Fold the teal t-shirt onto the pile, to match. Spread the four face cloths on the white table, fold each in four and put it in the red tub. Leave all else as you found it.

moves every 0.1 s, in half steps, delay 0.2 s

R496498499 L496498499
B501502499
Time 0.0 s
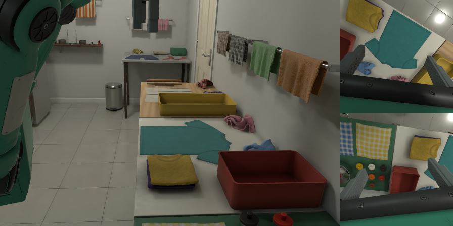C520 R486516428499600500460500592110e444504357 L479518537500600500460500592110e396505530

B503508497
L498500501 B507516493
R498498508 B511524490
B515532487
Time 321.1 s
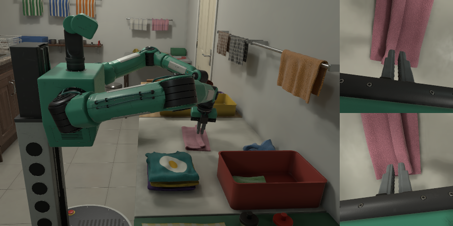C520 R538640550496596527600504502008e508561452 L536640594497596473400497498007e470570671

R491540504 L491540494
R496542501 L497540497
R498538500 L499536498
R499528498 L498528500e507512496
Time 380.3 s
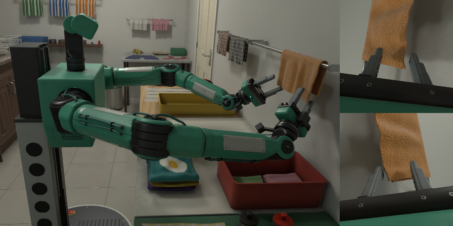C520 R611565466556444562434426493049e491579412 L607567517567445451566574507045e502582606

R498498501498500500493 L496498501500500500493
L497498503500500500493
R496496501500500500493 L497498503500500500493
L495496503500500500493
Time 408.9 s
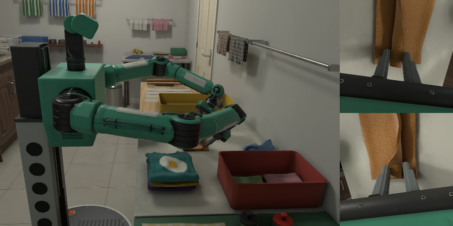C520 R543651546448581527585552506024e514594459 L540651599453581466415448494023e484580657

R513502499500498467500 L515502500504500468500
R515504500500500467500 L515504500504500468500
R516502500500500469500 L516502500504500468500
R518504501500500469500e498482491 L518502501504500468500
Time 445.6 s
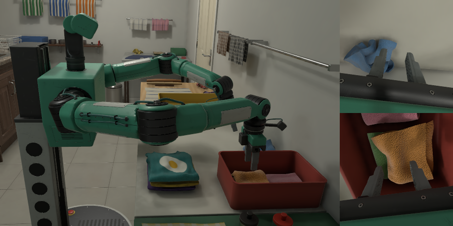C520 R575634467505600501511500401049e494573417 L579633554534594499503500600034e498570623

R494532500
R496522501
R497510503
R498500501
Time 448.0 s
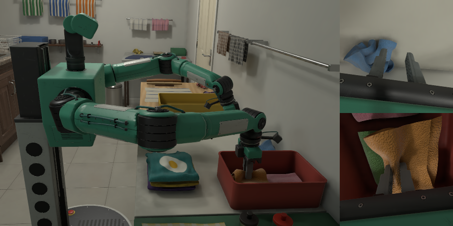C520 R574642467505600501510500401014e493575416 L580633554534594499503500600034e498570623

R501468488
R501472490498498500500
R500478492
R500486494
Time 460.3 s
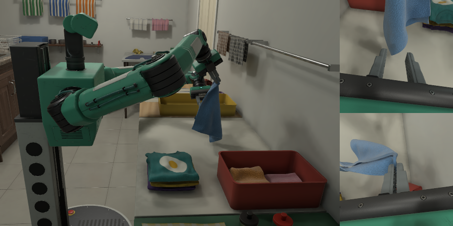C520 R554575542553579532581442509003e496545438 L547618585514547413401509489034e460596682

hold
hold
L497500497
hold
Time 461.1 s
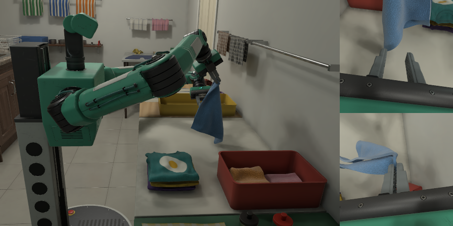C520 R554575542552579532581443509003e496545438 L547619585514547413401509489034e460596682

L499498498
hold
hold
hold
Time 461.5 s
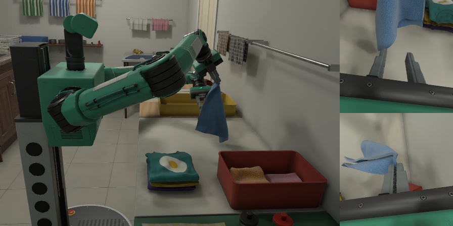C520 R554575542552579532581443509003e496545438 L547619585514547413401509489034e460596682

hold
hold
hold
hold
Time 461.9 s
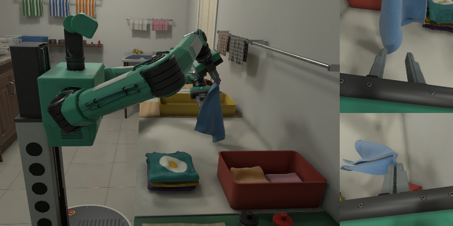C520 R554575542552579532581443509003e496545438 L547619585514547413401509489034e461596682

hold
hold
hold
hold
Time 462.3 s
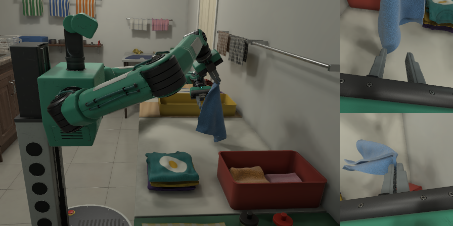C520 R554575542553579532581443509003e496545438 L547619585514547413401509489034e461596682

hold
hold
hold
hold
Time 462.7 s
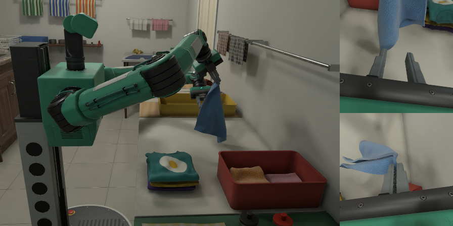C520 R554575542553579532581443509003e496545438 L547619585514547413401509489034e461596682

hold
hold
hold
hold
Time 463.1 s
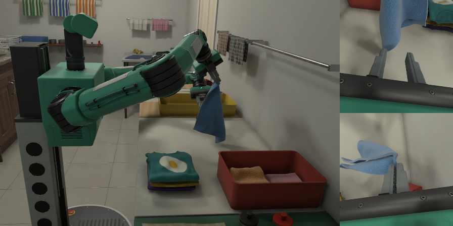C520 R554575542552579532581443509003e496545438 L547619585514547413401509489034e461596682

hold
hold
hold
hold
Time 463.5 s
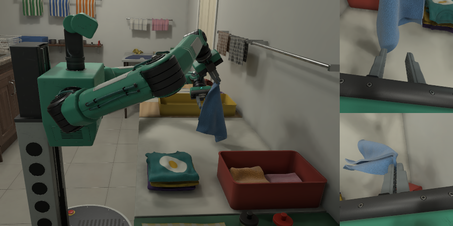C520 R554575542552579532581443509003e496545438 L547619585514547413401509489034e461596682

hold
hold
hold
hold
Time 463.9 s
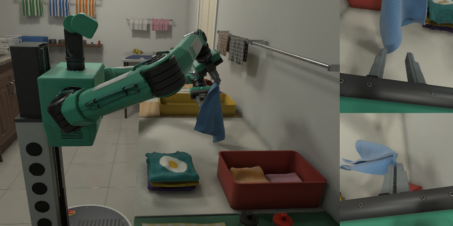C520 R554575542552579532581443509003e496545438 L547619585514547413401509489034e461596682

hold
hold
hold
hold
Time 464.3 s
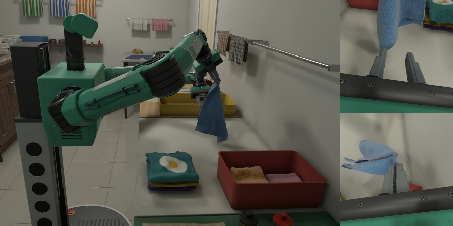C520 R554575542553579532581443509003e496545438 L547619585514547413401509489034e461596682

hold
hold
hold
hold
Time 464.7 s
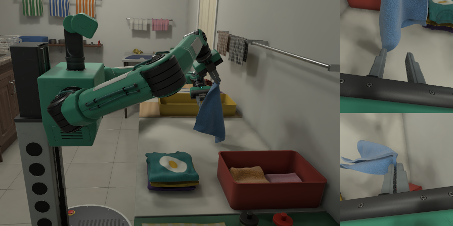C520 R554575542552579532581443509003e496545438 L547619585514547413401509489034e461596682

hold
hold
hold
hold
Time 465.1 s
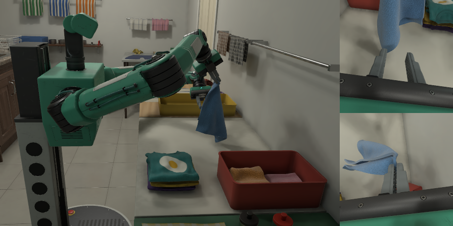C520 R554575542553579532581443509003e496545438 L547619585514547413401509489034e461596682

hold
hold
hold
hold
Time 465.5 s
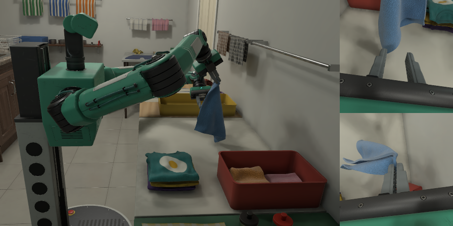C520 R554575542553579532581443509003e496545438 L547619585514547413401509489034e461596682

hold
hold
hold
hold
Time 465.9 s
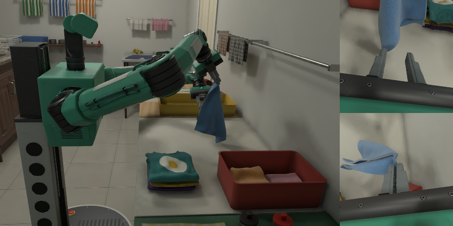C520 R554575542553579532581443509003e496545438 L547619585514547413401509489034e461596682

hold
hold
hold
hold
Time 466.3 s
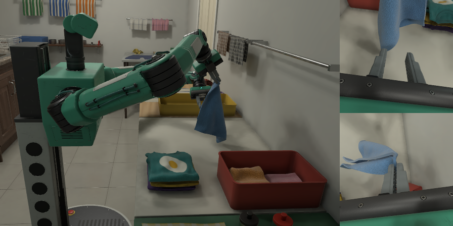C520 R554575542553579532581443509003e496545438 L547619585514547413401509489034e461596682

hold
hold
hold
hold
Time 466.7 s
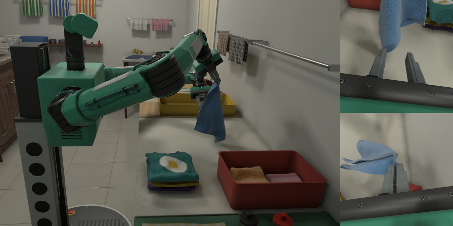C520 R554575542552579532581443509003e496545438 L547619585514547413401509489034e461596682

hold
hold
hold
hold
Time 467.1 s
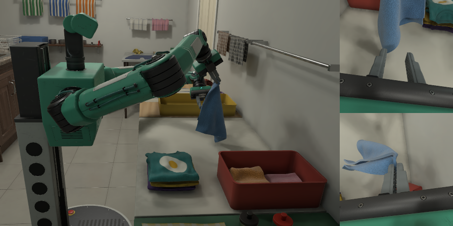C520 R554575542553579532581443509003e496545438 L547619585514547413401509489034e461596682

hold
hold
hold
hold
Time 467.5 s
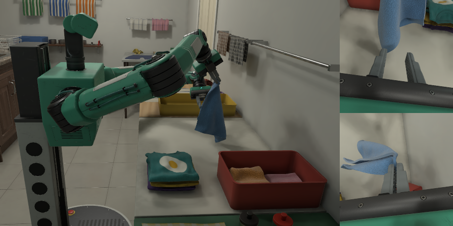C520 R554575542552579532581443509003e496545438 L547619585514547413401509489034e461596682

hold
hold
hold
hold
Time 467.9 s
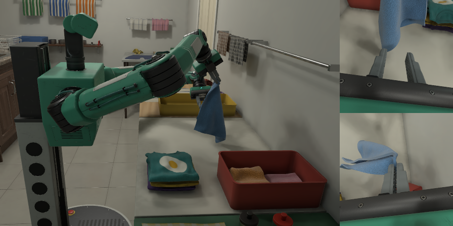C520 R554575542552579532581443509003e496545438 L547619585514547413401509489034e461596682

hold
hold
hold
hold
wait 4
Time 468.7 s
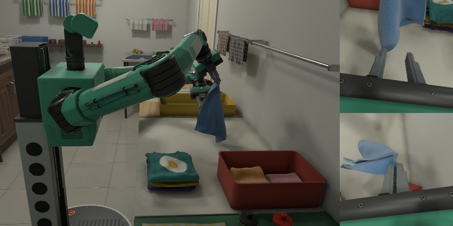C520 R554575542552579532581443509003e496545438 L547619585514547413401509489034e461596682

hold
hold
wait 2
L498498500500500500494
R498498500500504500500 L499496498
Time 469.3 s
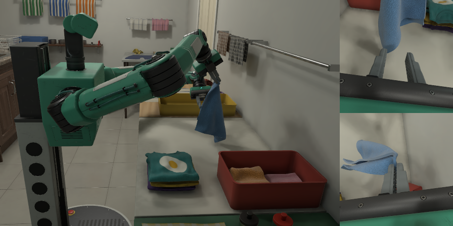C520 R554575542552579532581443509003e496545438 L547619585514547413401509489034e461596682

R498496500500510500500 L497496495
R498496500500516498500 L496494493498500501500
R496498499500520498500 L496492491496498501500
R497498497500524500500 L497492489498498501500
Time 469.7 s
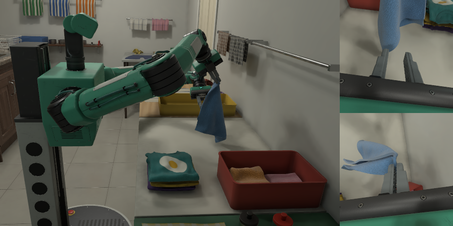C520 R554574543554579529582443504003e496544439 L547618584514547413401508489028e461596682

R499496498500526500500e497478528 L497492489498498501500
R498496500500528500500 L497492489498498501500
R498498500500528500500 L496492491496498501500
R498496500500526500500 L497492489495498503500
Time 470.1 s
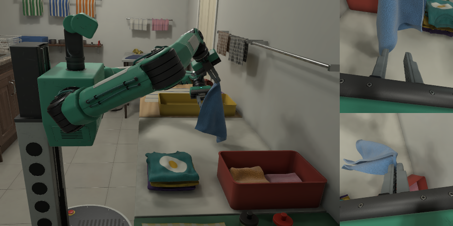C520 R554574543559579519581442490003e496540444 L547617582514544412401507487028e461597682

R499496498500526500500 L497494489
R499498498500528500500 L497492489498498501500
R499498498500528500500 L497492489498496501500
R496496499500528500500 L497492489498496501500
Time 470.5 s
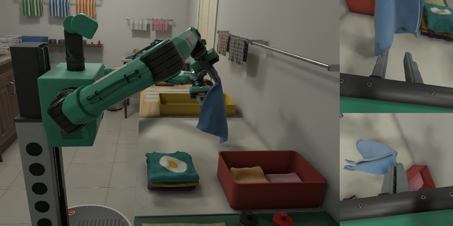C520 R554574543561579507578442474003e496536450 L547616580515542411401505486028e461597681

R497496497500526500500 L497492489498498501500
R498498500500526500500 L497490489495498503500
R499498498502526500500 L497492489
R499496498500528500500 L497492489498498501500
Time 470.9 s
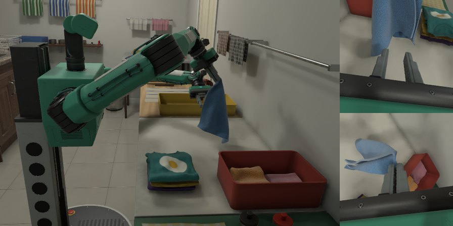C520 R554574543561579494571442459003e495533457 L546614578516541410401503484028e461597681

R499496498500528498500 L497492489498498501500
R498496500500526498500 L497492489498498501500
R499496498500522500500 L497492489498498501500
R497498497500518500500 L496494491498498501500
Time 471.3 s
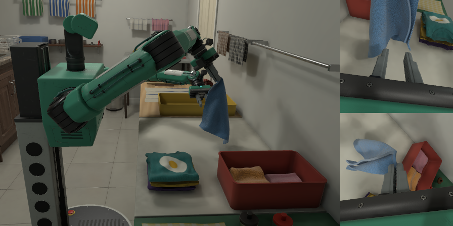C520 R554573543559579483561442446003e495531464 L546613576517539409402501482028e462597681

R497498497500514500500 L498494493
hold
hold
hold
